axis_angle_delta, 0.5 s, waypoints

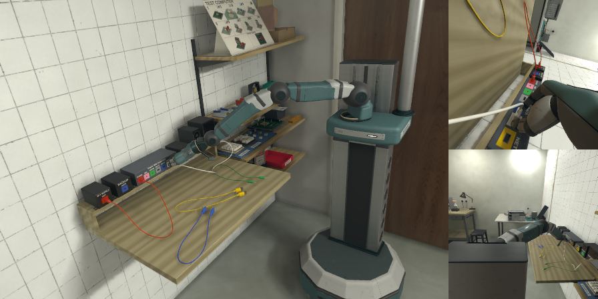R 595 -667 935, 0 -87 -49, 100 0 0, 8, tips 16 30 125, 16 62 126, 6 45 63. Base. Camera 1483 436 1589, -69 -60 -40, -61 78 -11

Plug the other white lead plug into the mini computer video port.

position: -0.2 -0.3 -0.4; rotation: -0.99 -0.06 0.14 0.6; gripper: 0.0; thumb: 0.4 3.3 -1.4; index: 0.6 -3.3 -1.7; middle: 0.0 -0.1 0.0
base: 0.0 0.0 0.0
